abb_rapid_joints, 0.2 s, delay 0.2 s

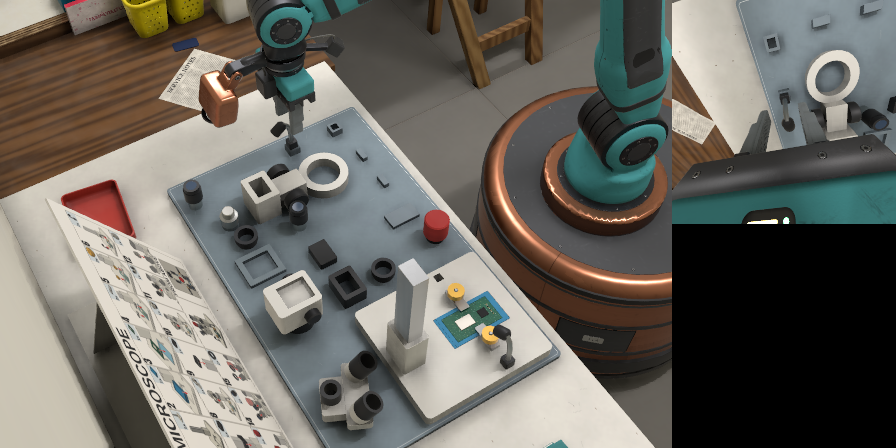R joints 16 8 99 0 72 -15, 706 -182 92, 0 0 -100, 1 100 0, 40. Camera 1164 743 1183, -30 -51 -80, -85 53 -2
MoveAbsJ [15.8,8.4,99.2,0.2,72.4,-15.1], vmax, fine, tool0;
g_MoveTo 39.9;

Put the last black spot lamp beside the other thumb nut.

MoveAbsJ [15.8,9.0,101.8,0.2,69.1,-15.0], vmax, fine, tool0;
